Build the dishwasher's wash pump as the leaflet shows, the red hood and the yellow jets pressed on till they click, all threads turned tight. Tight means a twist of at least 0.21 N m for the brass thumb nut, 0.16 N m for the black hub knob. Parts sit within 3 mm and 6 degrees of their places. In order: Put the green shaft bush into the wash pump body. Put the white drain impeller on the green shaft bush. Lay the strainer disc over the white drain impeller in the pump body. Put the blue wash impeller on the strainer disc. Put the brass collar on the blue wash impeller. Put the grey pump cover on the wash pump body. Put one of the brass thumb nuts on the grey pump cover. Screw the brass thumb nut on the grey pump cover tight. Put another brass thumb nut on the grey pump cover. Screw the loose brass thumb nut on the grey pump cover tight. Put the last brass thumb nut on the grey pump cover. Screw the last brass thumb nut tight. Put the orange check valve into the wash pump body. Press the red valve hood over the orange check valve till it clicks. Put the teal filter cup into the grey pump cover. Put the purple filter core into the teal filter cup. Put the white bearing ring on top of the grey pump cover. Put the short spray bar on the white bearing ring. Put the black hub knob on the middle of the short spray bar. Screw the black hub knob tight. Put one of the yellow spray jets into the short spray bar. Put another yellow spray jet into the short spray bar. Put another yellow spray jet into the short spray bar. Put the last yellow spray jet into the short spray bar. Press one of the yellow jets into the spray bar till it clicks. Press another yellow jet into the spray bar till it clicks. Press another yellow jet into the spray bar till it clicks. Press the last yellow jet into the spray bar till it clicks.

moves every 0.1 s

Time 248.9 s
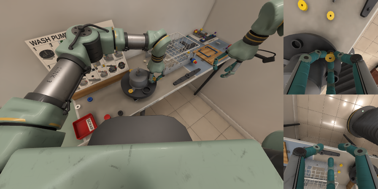C558 R606588344500600501404500473045t500470647i526515646m474515646e638541282 L523616355501600501599499490021t500518646i517490646m485491646e457545330

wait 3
Lt501492496i487508493m512505494
Lt500497499i496503498m504502498
Lt500501500i501500500m499500500
Lt500502500i502499500m499499500
Lt500503500i503499500m498498500
Lt500504500i503498500m497498500
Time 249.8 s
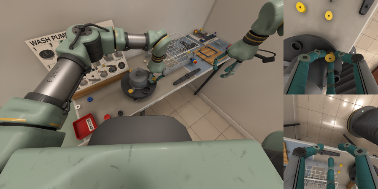C558 R606588344500600501404500473045t500470647i526515646m474515646e638541282 L523616356501600501599499487027t500521646i520488646m482490647e457545329

Lt500506500i505497500m494496500
Li503498500
hold
hold
L499498498500499500500
L498497499500494500500
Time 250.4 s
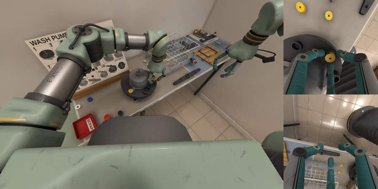C558 R606588344500600501404500473045t500470647i526515646m474515646e638541282 L523616355501600501599499487037t500526646i523486646m477486647e457545329

L498497500500487500500
L500498505499483500500
L502499509499483500500
L498500511499488500500t500501501
L492499513
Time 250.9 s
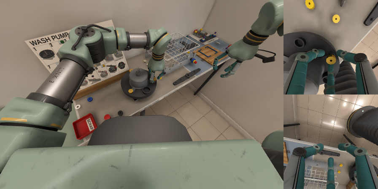C558 R606588344500600501404500473045t500470647i526515646m474515646e638541282 L524616358500600499600500509039t500526646i523486646m475486647e459546329

L491499516
L495499519501500500500m505501499
L505499519m507503498
L515499515m508505498
L521499504
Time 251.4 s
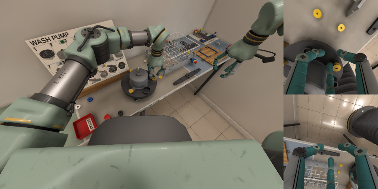C558 R606588344500600501404500473045t500470647i526515646m474515646e639541282 L524616367500600499599500511039t500527647i523486646m477483647e465547328

L523498493m503506499
L517498483m500505500
L509499476m496503501e500506501
L497500476m492502502e486505503
L488500479m489500503
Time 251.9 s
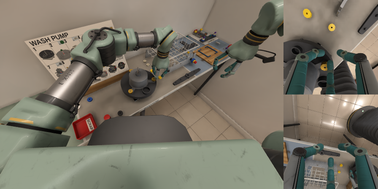C558 R606588344500600501404500473045t500470647i526515646m474515646e638541282 L530616361500600500599500510032t500527647i523486646m485491644e467548328

L482500487m489497503
L479500495m490494503
L480499503m494495502
L483499510m498497501
L490499515m501498500
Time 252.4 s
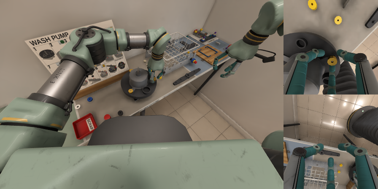C558 R606588344500600501404500473045t500470647i526515646m474515646e638541282 L523616360500600500599500511042t500527647i523486646m469488648e459547330

L496499518m504499499
L507498517m507500498
L515498514m509502498
L521498505m510505497
L523499494m508507498
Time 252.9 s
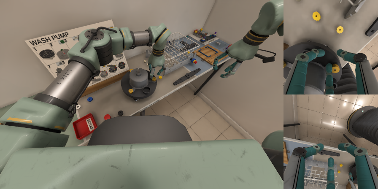C558 R607588344500600501404500473045t500470647i526515646m474515646e639541282 L526616367500600500599500510041t500527647i523486646m477479647e467548328

L518499482m505507498
L510500475m499506500
L498500474m494503502
L489500478m490501504
L482500486m487499505
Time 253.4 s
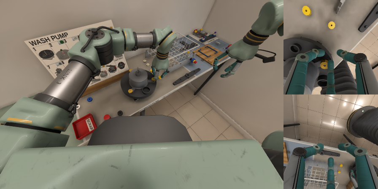C558 R606588344500600501404500473045t500470647i526515646m474515646e638541282 L529616360500600500599500510031t500527647i523486646m485494643e465547328

L479501494m487494505
L479501503m489493504
L482500509m495490502
L489499515m501492501
L496499518m504495500
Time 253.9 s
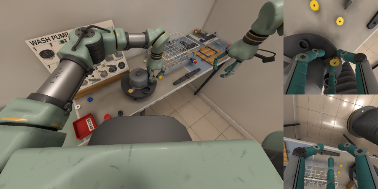C558 R606588344500600501404500473045t500470647i526515646m474515646e638541282 L522616362500600500599500511044t500527647i523486646m468485649e459547330

L507499517m506498499
L515499513m507501498
L521498503m506504498
L522498493m505506498
L517499483m502508499
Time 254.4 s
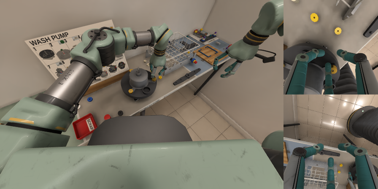C558 R606588344500600501404500473045t500470647i526515646m474515646e639541282 L528616367500600500599500510038t500527647i523486646m482480646e469547327

L510499476m496508500
L499500474m492506502
L489501477m489501504
L480500481m489498504
L476499484m490494504
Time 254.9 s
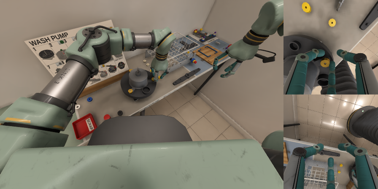C558 R606588344500600501404500473045t500470647i526515646m474515646e638541282 L527616358500600500599500510036t500527647i523486646m477492646e463546329

L481498490m493495502
Lm499496501
Lm503498499
Lm504499499
Lm503500499
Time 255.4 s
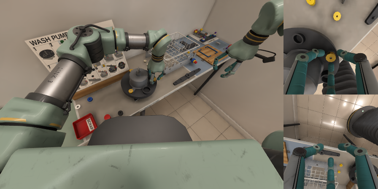C558 R606588344500600501404500473045t500470647i526515646m474515646e638541282 L523616356500600500599500511039t500527647i523486646m475486647e458546329

hold
L500499503
L501500508
L497500512
L492500513
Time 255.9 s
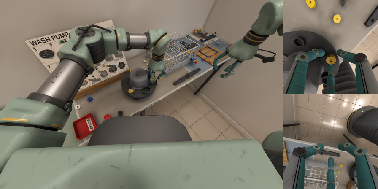C558 R606588344500600501404500473045t500470647i526515646m474515646e638541282 L524616358500600499599500511040t500527647i523486646m474486647e460546329

L491499516m503501500
L496499519m506501499
L505499519m508502498
L514499515m508505498
L521498505m505505498
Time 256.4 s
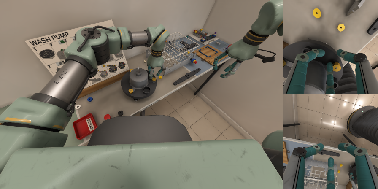C558 R606588344500600501404500473045t500470647i526515646m474515646e639541282 L524617366500600499599500510038t500527647i523486646m478484647e465547328

L522498494m502505499
L517498483m500505499
L509499476m496503501
L498500476m492502502e488505503
L488500479m490500503e480503504
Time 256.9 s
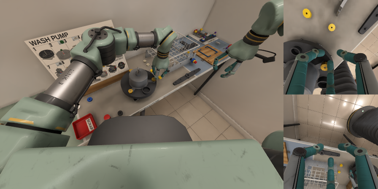C558 R606588344500600501404500473045t500470647i526515646m474515646e638541282 L530616361500600500599500510032t500527647i523486646m485491643e467547328

L481500487m489497504e478503504
L479499495m492495503
L481499503m495495502
L483499510m498496501
L490499515m501497500
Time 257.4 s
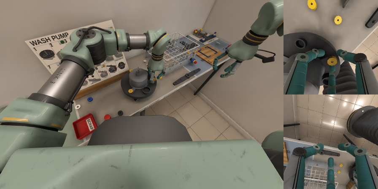C558 R606588344500600501404500473045t500470647i526515646m474515646e638541282 L523617360500600500599500510042t500527647i523486646m469488648e459547330

L496498519m504498499
L506498518m509500498
L513499517m515502497
L519499509m523506496
L521499500m531510494
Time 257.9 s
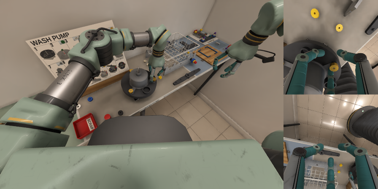C558 R606588345500600501404500473045t500470647i526515646m474515646e639541283 L525617367500600499599500511055t500527647i523486646m457470649e467548329

L519499488m532519493
L514499480m527527492
L505498475m514526493
L494499476m501518497
L484498485m496507501
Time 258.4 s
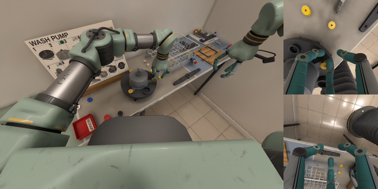C558 R606588344500600501404500473045t500470647i526515646m474515646e638541282 L529617359500600500599500510025t500527647i523486646m494494639e465547328

L479499494m491501504
L479499503m488495506
L481500510m486488508
L486500515m485480510
L490500519m486474511
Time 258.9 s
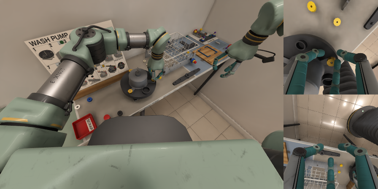C558 R606588344500600501404500473045t500470647i526515646m474515646e637541282 L523616361501600500599499510035t500527647i523486646m480511638e459547329

L498501519m489469510
L505502517m493466509
L512503507m495465508
L517504496m492471506
L515504484m491478504
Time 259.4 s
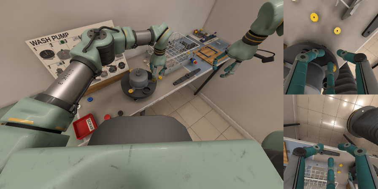C558 R606588344500600501404500473045t500470647i526515646m474515646e638541282 L528615367501600499599500511038t500527647i523486646m480482646e469547328

L509504476m488484503
L499504473
L491503475m477492505
L484503480m470493508
L481502484m464491509
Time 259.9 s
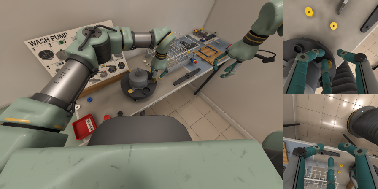C558 R606588344500600501404500473045t500470647i526515646m474515646e638541281 L527616360500600501600500510032t500527647i523486646m499483639e463546328

L483501483m457487511
L489501480m453488510
L496502487m476499503
Lm508512498
Lm518515497
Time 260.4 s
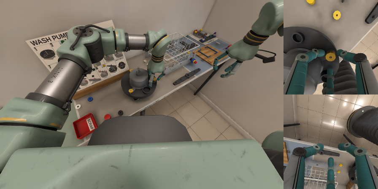C558 R607588344500600501404500473045t500470647i526515646m474515646e639541282 L523617356500600500599500510052t500527647i523486646m459474650e458546330

L499499500m517512497
hold
L498498499
L501498503
L502498508
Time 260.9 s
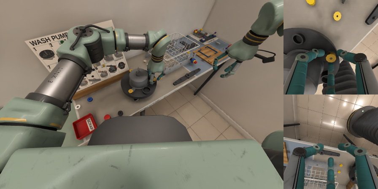C558 R606588344500600501404500473045t500470647i526515646m474515646e638541282 L523617356500600500599500511039t500527647i523486646m476486647e458546329

L498499511
L492499513
L491499516m503501499
L495499520
L505499519m508502498
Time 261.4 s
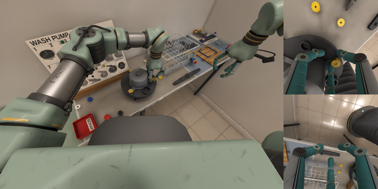C558 R606588344500600501404500473045t500470647i526515646m474515646e638541282 L522617363500600499599500511042t500527647i523486646m472483648e460546330

L515498515m508504498
L521498504m505504499
L522498494
L517499483
L508499476m496503501
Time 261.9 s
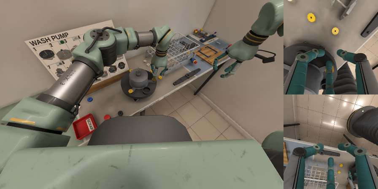C558 R606588344500600501404500473045t500470647i526515646m474515646e638541282 L529616365500600500599500510033t500527647i523486646m485487644e470547327

L497500476m492502502e487504503
L488500479m490500503
L482500487m489497503
L479499495m491494503
L479499503m494495502
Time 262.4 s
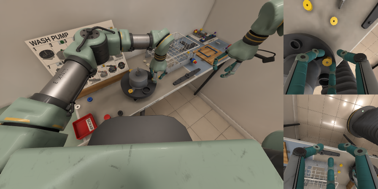C558 R606588344500600501404500473045t500470647i526515646m474515646e638541282 L526617358500600500599500510039t500527647i523486646m473491647e461547329

L482499509
L489498515m501497500
L497498519m504498499
L506498518m508500498
L513498516m515502497
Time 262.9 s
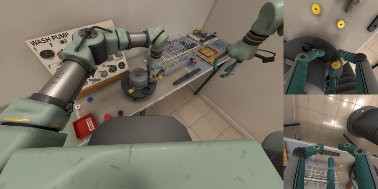C558 R606588344500600501404500473045t500470647i526515646m474515646e638541282 L522617364500600499599500511050t500527647i523486646m459484649e462547329

L519498509m523506496
L522499500m529510494
L520499487m527517493
L513499477m516518494
L501498474m506512497
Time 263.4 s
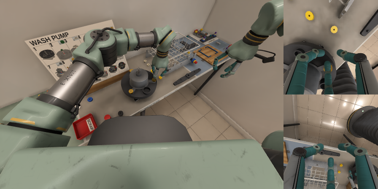C558 R607588344500600501404500473045t500470647i526515646m474515646e638541281 L530617363500600499599500510032t500527647i523486646m490485642e469547327

L489498478m499506500
L481499487m494502503
L479500495m489499505
L479500503m486492507
L480500510m484487508
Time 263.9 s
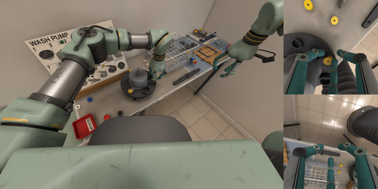C558 R606588344500600501404500473045t500470647i526515646m474515646e638541282 L525616358501600500599499510029t500527647i523486646m487504639e460546329

L485501516m486481508
L491503521m490477508
L499504521m495473508
L506504519m501471507
L512506510m508472505
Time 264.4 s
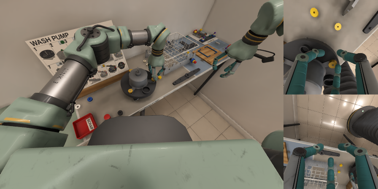C558 R606588345500600501404500473045t500470647i526515646m474515646e637541283 L524615365501600498599499511047t500527647i523486646m460503645e464546329

L516507500m514474504
L512507490m517477502
L504504483m514481501
L495494482m511483500
L487486484m507484500
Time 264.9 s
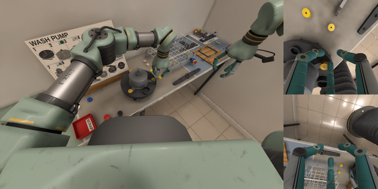C558 R606588344500600501404500473045t500470647i526515646m474515646e637541282 L530616361500600499599500511037t500527647i523486646m479486647e467546328

L478484484501496502500
L472489484501490504500m501484500
L478496488500487505500m500495499
L491504493500486505500m497508499
L500511497500486505500m497511499e514512499
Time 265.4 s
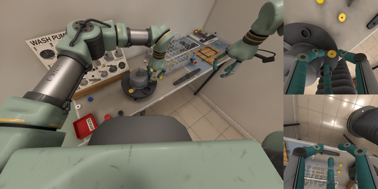C558 R606588344500600501404500473045t500470647i526515646m474515646e639541282 L523612356496600500597504525041t500527647i523486646m480476647e461542329

L502514499501486505500m497509500
L501511499m497507500
L499504499501496501500
hold
hold
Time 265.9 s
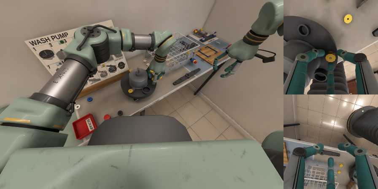C558 R606588344500600501404500473045t500470647i526515646m474515646e638541282 L523617356491600500592508537038t500527647i523486646m476486647e463546329

hold
Lt500495500i497502501m504502500
Lt500494500i492505501
Lt500494500i496503500m505502500
Lt500494500i494503500m505503500
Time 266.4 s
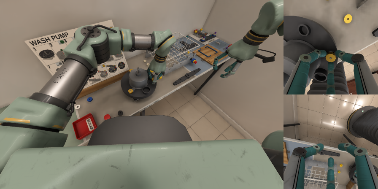C558 R606588344500600501404500473045t500470647i526515646m474515646e638541282 L523617356491600500592508537028t500522647i518489647m480488647e463546329

L498498498m505503500
Lt500493497i492505496m507504497
Lt500482490i478513486m520511487
Lt500479488i475515482m523513484
Li476513484m521512486
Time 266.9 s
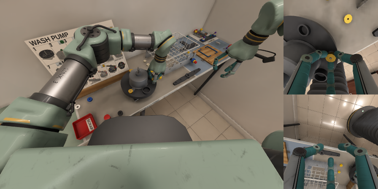C558 R606588344500600501404500473045t500470647i526515646m474515646e638541282 L523617356491600500592508537021t500519646i516491646m484491646e463546328

L499497498500504500500t500478488i474515482m524514484
L499497498499508500500t500475486i470517478m528516480
L499497498499510500500t500474485i470517477m529516479
L498497498499511500500t500475485
L498497498499511500500m528516479
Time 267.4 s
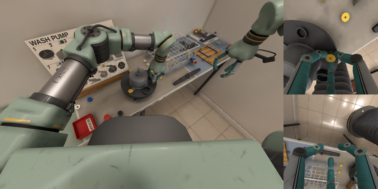C558 R606588344500600501404500473045t500470647i526515646m474515646e638541282 L523617356492600500596508527020t500518646i515491646m484491645e463545328

L498497498499511500500
L498497498499511500500t500474485i469518476m529517478
L498497498499511500500t500474484m530517477
L498497498499511500500
L499497498499511500500i468517476m530518477
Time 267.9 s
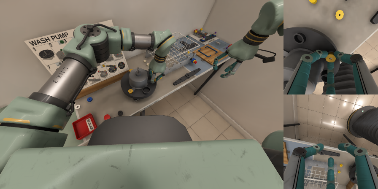C558 R606588344500600501404500473045t500470647i526515646m474515646e638541282 L523617356492600499599508510020t500518646i516492646m485490645e463545328

L498497498499511500500
L498497498499511500500t500474484i467517475m530519476
L498497498499511500500
L498497498499511500500
L498497498499511500500
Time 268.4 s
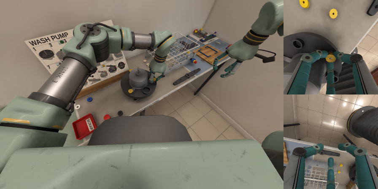C558 R606588344500600501404500473045t500470647i526515646m474515646e638541282 L523617356492600499599508493020t500518646i515492646m484490646e464544328

L498497497499511500500
L498497497499511500500
L498497498499511500500
L498497498499511500500
L498497498499511501500i467516474m530520475
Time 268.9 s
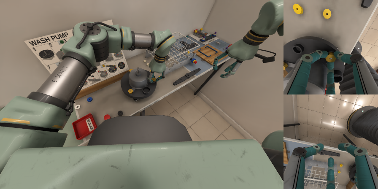C558 R606588344500600501404500473045t500470647i526515646m474515646e638541282 L523617356492600499597508477020t500518646i515492646m484490646e464543328

hold
hold
L498496497500501500500t500473483i467516474m532520474
hold
Lt500472483i466517473m532520473
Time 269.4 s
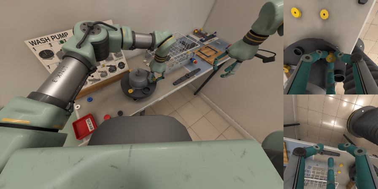C558 R606588344500600501404500473045t500470647i526515646m474515646e638541282 L523617356491600500595508469020t500518646i515492645m484491646e464543328

L499498498
hold
Li466517474
L498498498
L499499499500500500500
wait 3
